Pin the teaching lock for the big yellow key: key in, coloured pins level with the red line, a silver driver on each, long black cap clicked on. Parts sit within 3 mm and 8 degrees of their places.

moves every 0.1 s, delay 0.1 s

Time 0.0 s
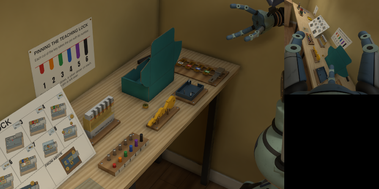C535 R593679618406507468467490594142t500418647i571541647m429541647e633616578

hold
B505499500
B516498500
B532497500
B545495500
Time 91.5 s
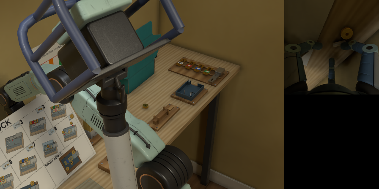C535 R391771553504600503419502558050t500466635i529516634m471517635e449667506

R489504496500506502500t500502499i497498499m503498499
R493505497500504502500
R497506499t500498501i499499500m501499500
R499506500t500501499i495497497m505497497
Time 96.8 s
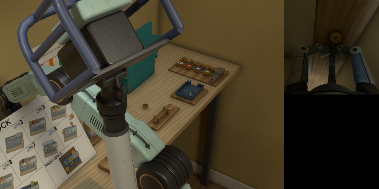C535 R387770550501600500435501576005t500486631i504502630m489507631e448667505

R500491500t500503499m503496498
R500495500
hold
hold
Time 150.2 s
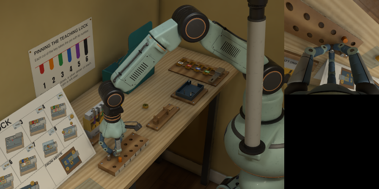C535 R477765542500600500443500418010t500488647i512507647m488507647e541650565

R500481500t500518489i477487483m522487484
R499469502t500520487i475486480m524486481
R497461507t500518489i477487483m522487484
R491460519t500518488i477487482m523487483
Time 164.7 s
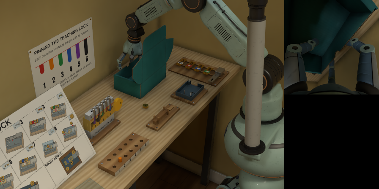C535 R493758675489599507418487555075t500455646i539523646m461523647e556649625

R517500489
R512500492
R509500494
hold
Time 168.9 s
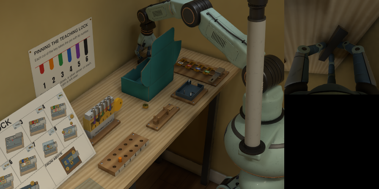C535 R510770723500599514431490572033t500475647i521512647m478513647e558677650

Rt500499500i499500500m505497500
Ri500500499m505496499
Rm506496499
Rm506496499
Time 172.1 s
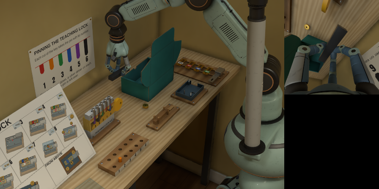C535 R477734628500600502420498560013t500477646i506509641m495509642e554639604

R481494446498498500500
R481495445498498500500
R482497446
R482499448
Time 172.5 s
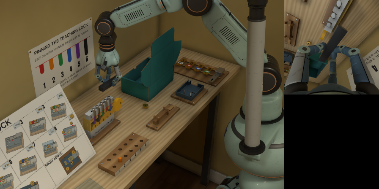C535 R469732604500600500418500557013t500477646i506509641m495509642e550640595

R485502455
R488504464
R492507476
R496510488
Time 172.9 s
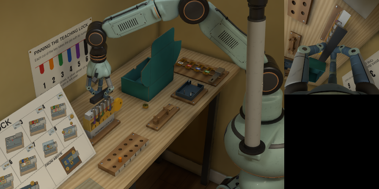C535 R463733586500600500418500557013t500477646i506509641m495509642e545643587

R498507496
hold
hold
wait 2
R500501500501500498500
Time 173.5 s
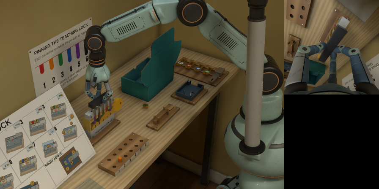C535 R462735584500600499418500557013t500477646i506509641m495509642e544645586

R500502500502501496500
R500502500502501496500
R500502500502501496500
R500502500501501496500
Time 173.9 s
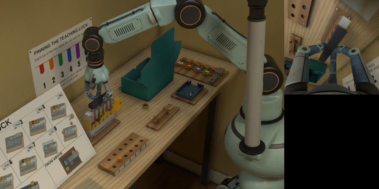C535 R462736585505600502419503558013t500477646i506509641m495509642e541648585

R500503500501501496500
R500505500
R500507500
R500507500
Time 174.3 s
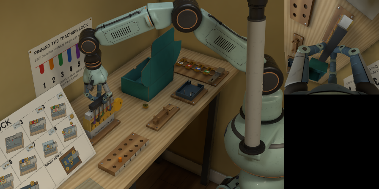C535 R462737585509600503419506559013t500477646i506509641m495509642e539650584

R500507500
R500508500
R500508500m520482482
R500511500
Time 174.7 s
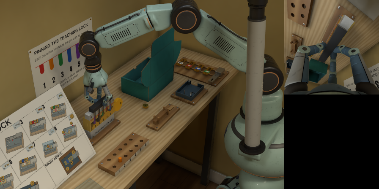C535 R462740585509600503419505559013t500477646i506509641m496509642e539651584

R500514500
R500516501
R500518501
hold
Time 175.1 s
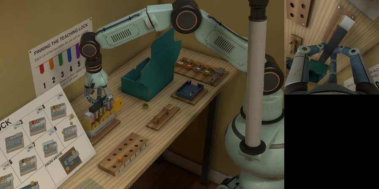C535 R462741584508600503419505559013t500477646i506509641m496509641e538651584

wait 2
R500511501
R500506501
R500502501
R500498501
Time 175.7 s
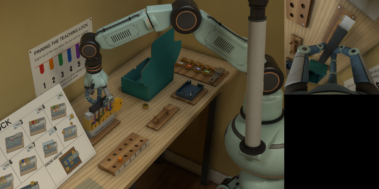C535 R462741584509600503419506559013t500477646i506509641m496509641e538651584

R500497501
hold
hold
R499499501t500514494i490491493m511490492
Rt500501500i499500500m501500500
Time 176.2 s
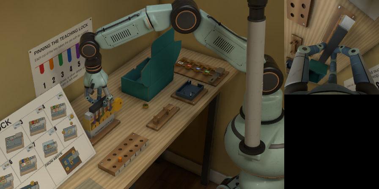C535 R462740584509600503419506559013t500477646i506509641m496509642e539651584

R500500501t500498500i502501500m498501500
Rt500496500i503502500m497502500
R500500500t500493499i510505501m487506501
Rt500492500i513504503m485505503
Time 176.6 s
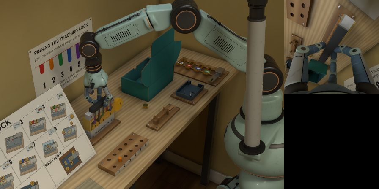C535 R462740585509600503419506559022t500472646i510511642m492512643e538651584

Rt500495500i514504504m484504503
Rt500501500i513503504
Rt500503500i513503504m493500501
R500501500i513504504m496500501
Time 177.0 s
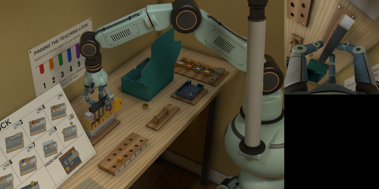C535 R462740585509600503419505559038t500468646i519513644m477515645e539651584

R500495500i513504504
R500486499i505502502
R503475497i498500500
R508470495i495499499
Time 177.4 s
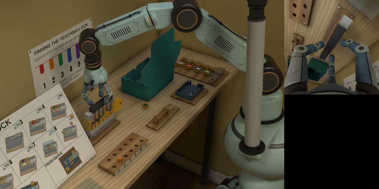C535 R463734584509600503419505559046t500470646i530516648m474515646e540649584

R515474490
R520482486
R518489488
R512494492500500499500
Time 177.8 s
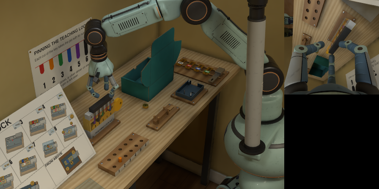C535 R469726580509600503419505559044t500470646i526515647m474515646e546642583

R506498496
hold
hold
hold
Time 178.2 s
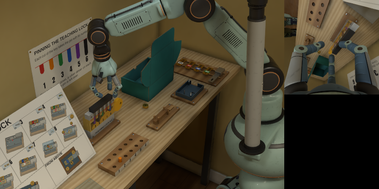C535 R471725578509600503419506559044t500470646i526515647m474515646e549639582

hold
hold
hold
hold
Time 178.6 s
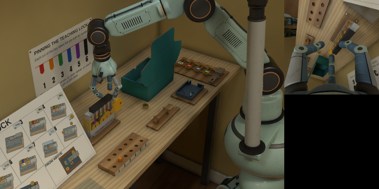C535 R471725578509600503420506559044t500470646i526515647m474515646e549640582

hold
hold
hold
hold
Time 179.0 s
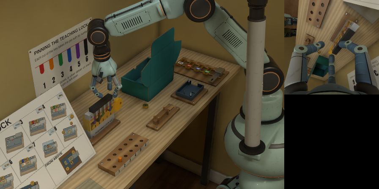C535 R471725578509600503420506559044t500470646i526515647m474515646e549640582

done
